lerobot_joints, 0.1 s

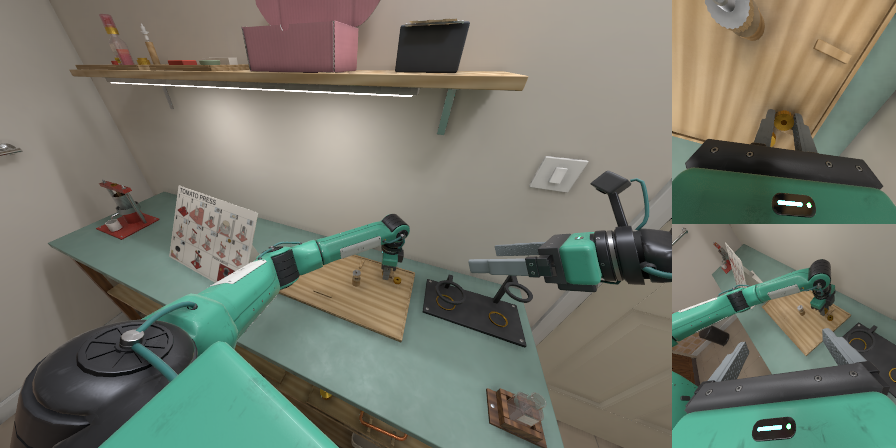R joints 57 24 -30 119 -96 87 13, 510 -16 385, 13 81 -58, 91 -33 -25, 110. L joints 56 26 -56 71 -124 95 147, 700 214 27, 0 1 -100, 93 38 1, 27. Torso joints 630. Base. Camera 129 49 657, 67 46 -58, 56 -83 0
{"right_j1.pos": 56.5, "right_j2.pos": 23.8, "right_j3.pos": -29.9, "right_j4.pos": 119.4, "right_j5.pos": -96.2, "right_j6.pos": 86.8, "right_j7.pos": 12.5, "right_grip.pos": 100, "left_j1.pos": 56.5, "left_j2.pos": 26.1, "left_j3.pos": -56.4, "left_j4.pos": 71.5, "left_j5.pos": -124.2, "left_j6.pos": 94.8, "left_j7.pos": 146.9, "left_grip.pos": 24, "t1.pos": 630.0, "forward.pos": 0.0, "left.pos": 0.0, "turn_left.pos": 0.0}

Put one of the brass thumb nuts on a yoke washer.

{"right_j1.pos": 56.5, "right_j2.pos": 23.8, "right_j3.pos": -29.9, "right_j4.pos": 119.5, "right_j5.pos": -96.2, "right_j6.pos": 86.8, "right_j7.pos": 12.5, "right_grip.pos": 100, "left_j1.pos": 57.8, "left_j2.pos": 26.6, "left_j3.pos": -55.8, "left_j4.pos": 73.1, "left_j5.pos": -123.2, "left_j6.pos": 97.1, "left_j7.pos": 147.6, "left_grip.pos": 16, "t1.pos": 630.0, "forward.pos": 0.0, "left.pos": -0.1, "turn_left.pos": 0.0}
